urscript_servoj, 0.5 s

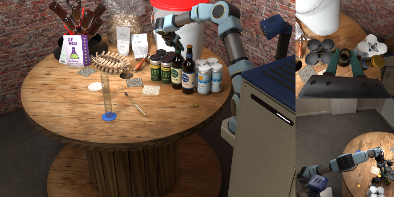R joints 113 48 42 82 -78 70 -73, 45 -815 242, -58 -28 -76, -44 90 0, 31. Torso joints 740. Camera 1017 716 1136, -37 -74 -56, -88 47 -4
servoj([1.9656, 0.8367, 0.7400, 1.4273, -1.3565, 1.2181, -1.2695])
rq_move(155)
set_torso([0.740])

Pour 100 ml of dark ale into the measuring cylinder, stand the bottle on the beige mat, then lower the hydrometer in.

servoj([1.9319, 0.7941, 0.7725, 1.4709, -1.3309, 1.2717, -1.2250])
rq_move(255)
set_torso([0.739])
